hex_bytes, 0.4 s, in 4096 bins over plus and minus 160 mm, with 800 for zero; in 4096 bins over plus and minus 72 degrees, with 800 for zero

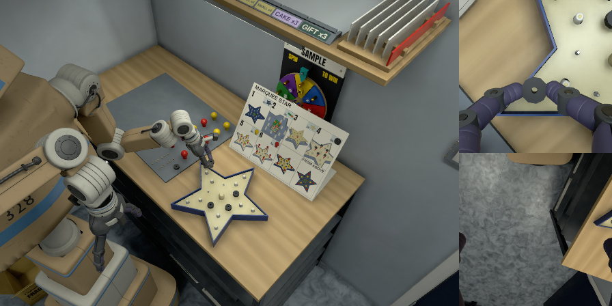R -245 754 363, 0 100 0, 41 0 91, 126, tips 0 -74 146, 0 74 147. L -61 1048 821, 38 93 5, 10 2 -100, 18, tips 0 17 146, 0 -18 146. Base. Camera 1158, 1 77 64, 100 -1 0

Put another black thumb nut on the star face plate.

7F480880380080080000080080080080080080068FB6D94686D7F66F5F8C800800800800800800800800800
